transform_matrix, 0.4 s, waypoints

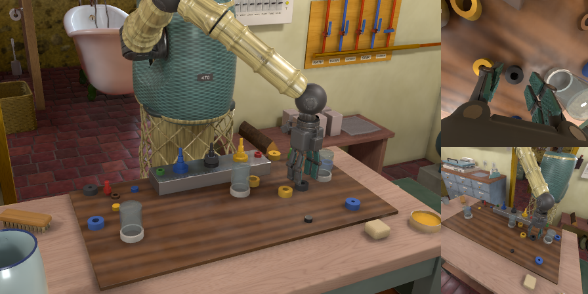R 763 131 61, 1 0 -100, -27 96 0, 54. Camera 1878 -522 731, -85 30 -42, 32 95 3
matrix: -0.963 -0.269 0.008 0.763 -0.269 0.963 0.004 0.131 -0.009 0.001 -1.000 0.061; gripper: 0.054

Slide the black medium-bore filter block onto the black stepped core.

matrix: -0.963 -0.268 0.009 0.762 -0.268 0.963 0.004 0.132 -0.009 0.001 -1.000 0.035
